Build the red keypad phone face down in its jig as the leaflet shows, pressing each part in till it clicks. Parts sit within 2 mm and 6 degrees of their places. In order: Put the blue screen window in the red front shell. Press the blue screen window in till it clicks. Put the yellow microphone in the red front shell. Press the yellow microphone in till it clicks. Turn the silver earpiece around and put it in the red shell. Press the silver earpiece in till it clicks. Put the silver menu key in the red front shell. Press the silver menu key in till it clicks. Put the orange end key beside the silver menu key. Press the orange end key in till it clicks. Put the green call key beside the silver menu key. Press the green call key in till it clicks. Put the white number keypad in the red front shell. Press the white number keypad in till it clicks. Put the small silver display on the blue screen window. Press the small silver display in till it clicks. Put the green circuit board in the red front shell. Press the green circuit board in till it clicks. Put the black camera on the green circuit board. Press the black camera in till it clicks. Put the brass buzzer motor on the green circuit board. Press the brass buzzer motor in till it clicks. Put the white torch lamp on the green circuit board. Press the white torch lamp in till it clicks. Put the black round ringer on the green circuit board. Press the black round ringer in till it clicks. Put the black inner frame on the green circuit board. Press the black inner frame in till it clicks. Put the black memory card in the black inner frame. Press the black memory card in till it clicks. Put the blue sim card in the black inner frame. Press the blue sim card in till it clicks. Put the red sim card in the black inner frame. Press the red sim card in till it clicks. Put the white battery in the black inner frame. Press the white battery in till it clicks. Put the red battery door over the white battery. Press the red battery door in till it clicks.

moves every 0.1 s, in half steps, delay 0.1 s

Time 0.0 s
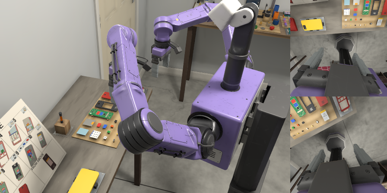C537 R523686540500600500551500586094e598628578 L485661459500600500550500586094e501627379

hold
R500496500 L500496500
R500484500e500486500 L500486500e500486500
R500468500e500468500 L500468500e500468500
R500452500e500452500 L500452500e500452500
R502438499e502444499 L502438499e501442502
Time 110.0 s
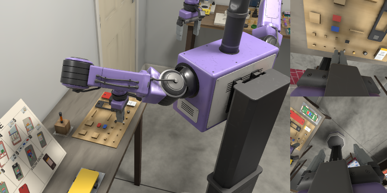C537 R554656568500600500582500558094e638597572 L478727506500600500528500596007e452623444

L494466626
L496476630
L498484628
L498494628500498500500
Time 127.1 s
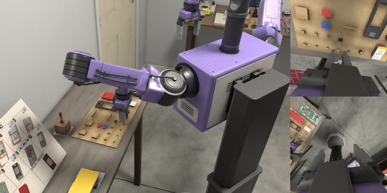C537 R554656569500600500582500558094e638597572 L481733507500600500530500595025e452626449

L499518498500498500497
L500526500500498500497
L500528500500500500497
L500520500500500500497
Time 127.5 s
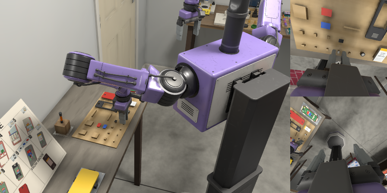C537 R554656569500600500582500558094e638597572 L481736507500600500529500596019e452627450

L500510500500500500497
L500502500
L500500500500500500497
hold
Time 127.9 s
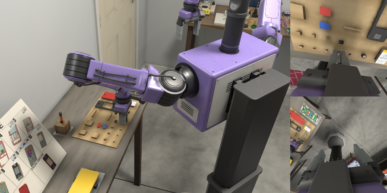C537 R554656569500600500582500558094e638597572 L481738507500600500529500596013e452628451

L500500500500500500497
hold
L500500500500500500497
hold
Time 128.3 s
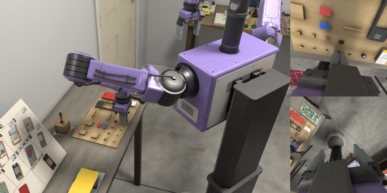C537 R554656569500600500582500558094e638597572 L481738507500600500529500596005e451628451

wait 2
L500486500
L500470503
L499448518
L497436540
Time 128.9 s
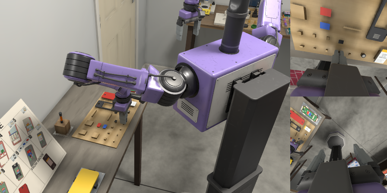C537 R554656569500600500582500558094e638597572 L481736507500600500529500596005e452627450

L492438573
L488448598
L485464615500498500500
L486476622
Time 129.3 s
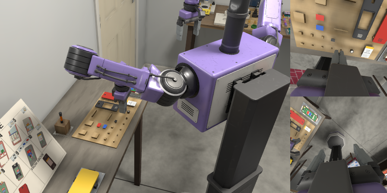C537 R554656568500600500582500558094e638597572 L480726517500600500529500596005e453623454

L485488625
L488496625503498500500
L491504626
L492508625503496500500
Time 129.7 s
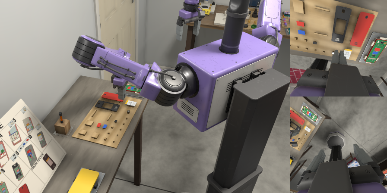C537 R554656569500600500582500558094e638597572 L477723541500600499528501596005e458624475

L492514625
L493518619
L493524609
L494528596
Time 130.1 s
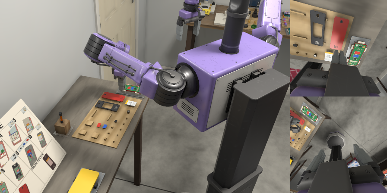C537 R554656569500600500582500558094e638597572 L476725562500600500526500597005e466632490

L494532576
L496534555
L495526531
L497516512
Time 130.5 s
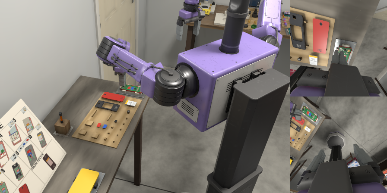C537 R554656569500600500582500558094e638597572 L476731574500600500526500597005e473640499

hold
hold
hold
hold
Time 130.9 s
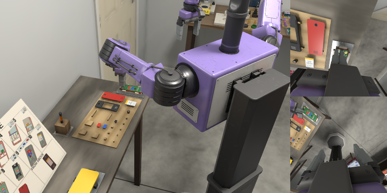C537 R554656569500600500582500558094e638597572 L476732575500600501526499597005e474640499

hold
L500508500
L500516500
L500522500
L500518500
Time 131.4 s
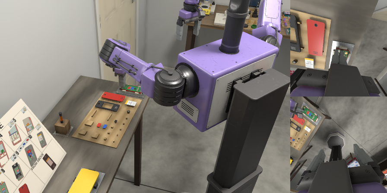C537 R554656569500600500582500558094e638597572 L476733575500600500526500597005e474641500

L500512500
L500506500498500501513
hold
hold
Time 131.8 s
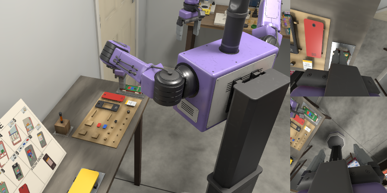C537 R554656569500600500582500558094e638597572 L475736575500600500526500597018e475643500

hold
L500498500
L500486500
L500476500
L500476500
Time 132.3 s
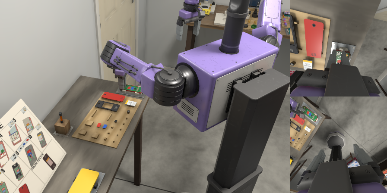C537 R554656569500600500582500558094e638597572 L475735575499600500526500597018e475643500

hold
hold
hold
hold
L500500500500500500482
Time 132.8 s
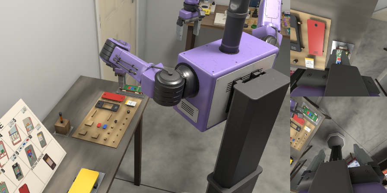C537 R554656569500600500582500558094e638597572 L475732575499600500526500597018e474641500

L500502500
L500508500
L500514500
L502516499
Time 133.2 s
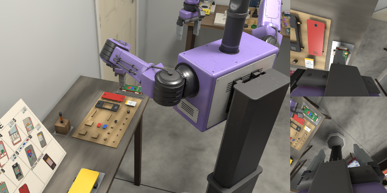C537 R554656569500600500582500558094e638597572 L475733575499600500526500597000e474641500

L502518499
L502522499
L500524500
L500518500
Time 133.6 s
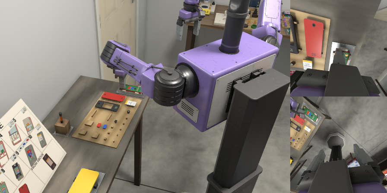C537 R554656568500600500582500558094e638597572 L475736575499600500526500597000e475643500

hold
L500518500499502498500
hold
hold
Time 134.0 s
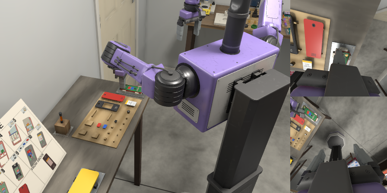C537 R554656568500600500582500558094e638597572 L475736575499600500527500596000e475643501

hold
L500506500
L500494500
L500482500
L500468497
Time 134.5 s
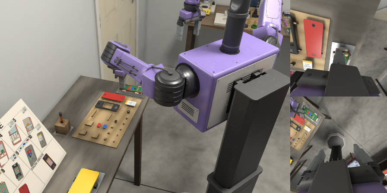C537 R554656569500600500582500558094e638597572 L475736575500600500527500596000e475643500

L503448478
L506438451500500500526
L510438418500502500500
L515450395
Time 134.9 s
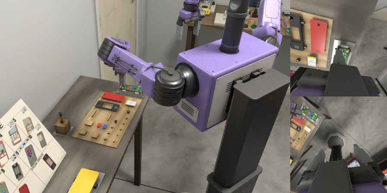C537 R554656569500600500582500558094e638597572 L476727571499600500527500596016e469634494

L521472380499504498500
L528492373499504498500
L531510373
L533522376
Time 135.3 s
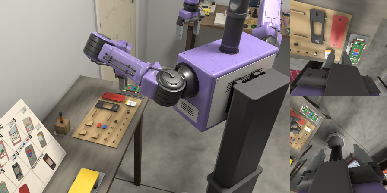C537 R554656569500600500582500558094e638597572 L479723551500600501529500596026e460626479

L530532389
L528540403
L520544426
L515544447
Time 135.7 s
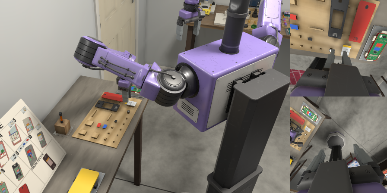C537 R554656569500600500582500558094e638597572 L484728533500600500529500596026e456625469

L509532471
L505518486
hold
hold
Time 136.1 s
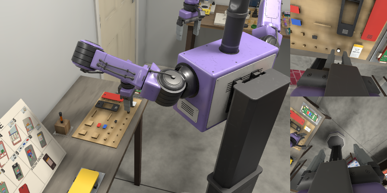C537 R554656569500600500582500558094e638597572 L486733528500600500529500596026e455627469

L500500500500502500500
hold
hold
L498508501
L498518501
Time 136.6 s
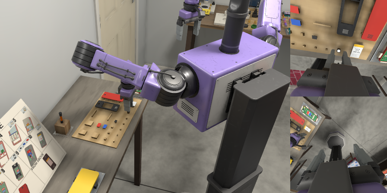C537 R554656569500600500582500558094e638597572 L486733528500600500530500595026e455627469

L498528501
L500528500
L500520500
L500510500
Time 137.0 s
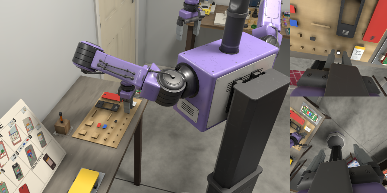C537 R554656569500600500582500558094e638597572 L486737528500600500530500595026e455630471

hold
L500500500500500500497
hold
L500500500500500500497
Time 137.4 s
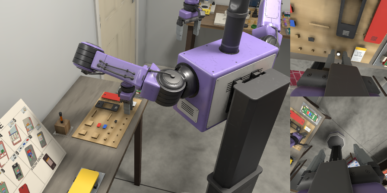C537 R554656569500600500582500558094e638597572 L486738528500600500530500595023e455630471

hold
L500500500500500500497
hold
L502500499500500500497
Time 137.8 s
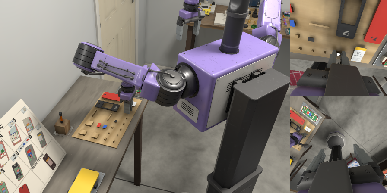C537 R554656569500600500582500558094e638597572 L486738528500600500530500595017e455630471

hold
L500500500500500500497
L500500500
L500500500500500500497
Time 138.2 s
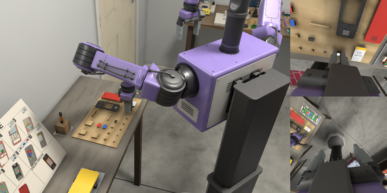C537 R554656569500600500582500558094e638597572 L486738528500600500530500595014e455630471

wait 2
L500486500
L500468503
L503446518
L512434536
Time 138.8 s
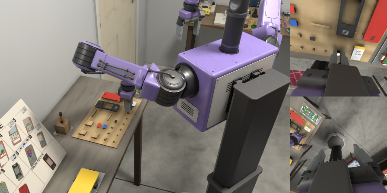C537 R554656569500600500582500558094e638597572 L486734529500600500530500595014e456628470

L524438567500498500500
L532450591
L536472613500494500500
L538488619500494500500
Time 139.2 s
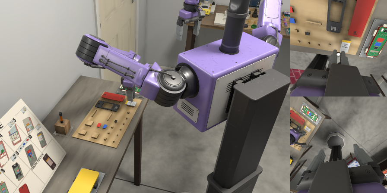C537 R554656568500600500582500558094e638597572 L489725539500600500529500596014e458625475

L536504617
L536512613
L531522604
L528528591
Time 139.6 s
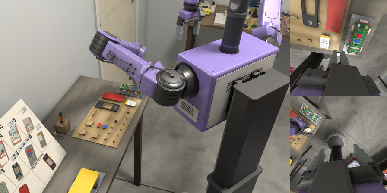C537 R554656569500600500582500558094e638597572 L496726562500600499527501596014e469630494

L521534572
L513536552
L507528530
L502516513
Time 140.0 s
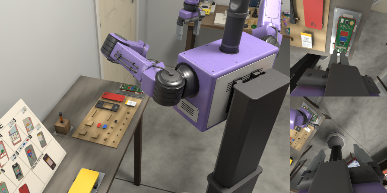C537 R554656569500600500582500558094e638597572 L499731571500600499527501596014e475636501

hold
hold
hold
L500510500500498500500
L500518500
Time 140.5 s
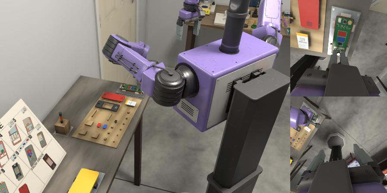C537 R554656569500600500582500558094e638597572 L499732572500600500527500596014e477638502

L499522498
L499518498
L499512498
L500506500500500500514
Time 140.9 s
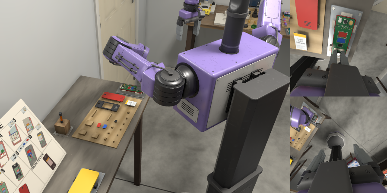C537 R554656569500600500582500558094e638597572 L499736572500600500526500596014e477640502

hold
hold
L500500500
L500498500
L500488500
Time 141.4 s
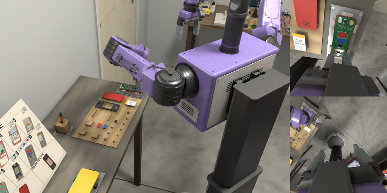C537 R554656569500600500582500558094e638597572 L499736572500600500526500596028e477640503

L500478500
L500478500
hold
hold
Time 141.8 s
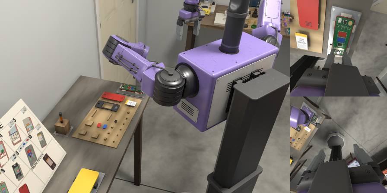C537 R554656569500600500582500558094e638597572 L499733572500600500526500596028e477638502

L500498500
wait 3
L500502500500500500473
hold
L500506500
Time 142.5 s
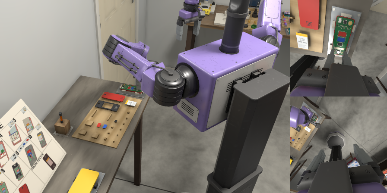C537 R554656569500600500582500558094e638597572 L499733572500600500526500596026e477638502

L499508498
L500512497
L500516497
L500520500
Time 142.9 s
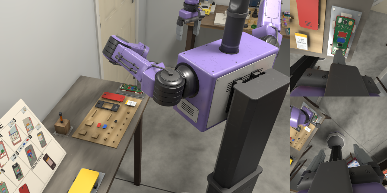C537 R554656569500600500582500558094e638597572 L499734572500600500526500596000e477639502

L500524500
L500518500
L500518500
hold
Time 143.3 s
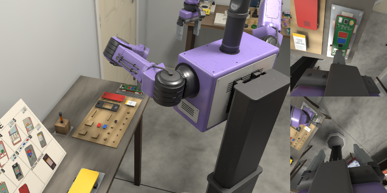C537 R554656568500600500582500558094e638597572 L499736572500600500526500597000e477640503

hold
L500506500
L499494498
L499482498
L495470496
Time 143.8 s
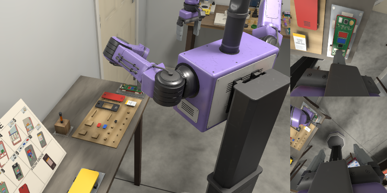C537 R554656569500600500582500558094e638597572 L499735572500600500526500596000e477639502

L480452483
L460442462500500500540
L431444439500500500540
L412460424500500500540
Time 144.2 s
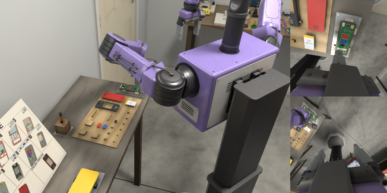C537 R554656569500600500582500558094e638597572 L494727567500600500526500596031e471633496

L399476413500502500529e436458410
L394486409e441468407
L394496409497504500500
L396508413497506500500
